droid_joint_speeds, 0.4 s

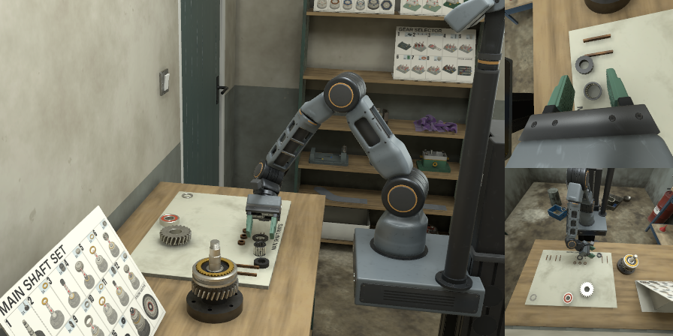R joints 14 30 119 58 64 35, 443 54 82, 1 78 -62, 100 -1 0, 54. Torso joints 528. Base. Camera 269 1510 793, 13 -93 -34, -99 -15 2

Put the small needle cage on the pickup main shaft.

[0.01, 0.15, -0.03, 0.05, -0.06, -0.12, 0.43, 0.000, 0.000, 0.000, 0.000]
